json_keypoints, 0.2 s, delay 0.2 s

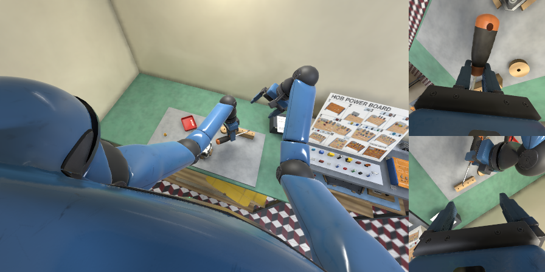R 639 -1 320, 5 36 -93, 13 92 37, 94. L 565 88 105, -15 -27 -95, 67 67 -30, 26. Base. Head 25 60. Camera 91 28 912, 45 21 -87, 43 -90 0
{"right": {"points": [633.4, -45.2, 431.1, 631.9, -53.9, 298.6, 646.7, 51.1, 340.5]}, "left": {"points": [583.1, 120.7, 219.3, 580.8, 103.6, 98.4, 549.5, 72.4, 112.3]}, "base": [0.0, 0.0, 0.000], "head": [0.441, 1.053]}

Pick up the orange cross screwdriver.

{"right": {"points": [633.0, -45.3, 431.3, 631.6, -54.1, 298.8, 646.3, 50.9, 340.7]}, "left": {"points": [587.8, 150.1, 228.9, 568.4, 110.0, 116.2, 559.9, 82.2, 132.6]}, "head": [0.438, 1.053]}
